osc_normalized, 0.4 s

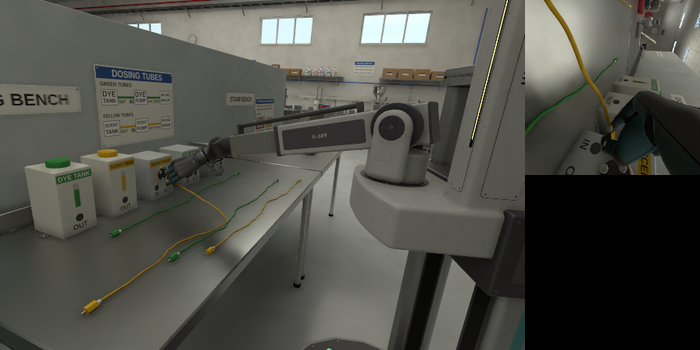R 768 -297 86, 76 -22 -62, 28 96 0, 0, tips 17 38 121, 16 63 122, 7 32 69, -8 29 63, -17 31 56. Base. Camera 319 750 443, 8 -96 -27, -99 -10 6

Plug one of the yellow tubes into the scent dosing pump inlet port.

[0.155, -0.048, -0.190, 0.017, 0.034, 0.050, 1.00, -0.006, 0.004, -0.004, 0.000, 0.000, 0.000, 0.000, 0.000, 0.000, 0.000, 0.000, 0.000, 0.000, 0.000, 0.000, 0.000, 0.000, 0.000]
